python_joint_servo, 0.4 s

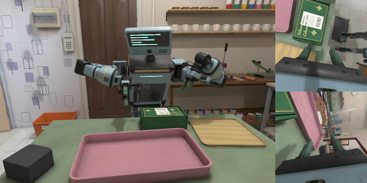R joints 146 49 -118 133 16 -78 15, 590 -211 178, 97 -4 -26, 26 -1 97, 59. L joints 113 41 -50 103 103 -98 -29, 503 148 198, 1 -48 -88, -100 5 -3, 60. Torso joints 308. Base. Camera 1501 -225 472, -96 8 -27, 9 100 -1
right.servo_j([2.555, 0.858, -2.058, 2.315, 0.284, -1.355, 0.263])
right.gripper.move(0.059)
left.servo_j([1.969, 0.717, -0.877, 1.803, 1.804, -1.707, -0.502])
left.gripper.move(0.060)
torso.move(0.308)
base.move(0.000, 0.000, 0.000)

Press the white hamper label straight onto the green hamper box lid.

left.servo_j([1.971, 0.755, -0.854, 1.805, 1.835, -1.735, -0.523])
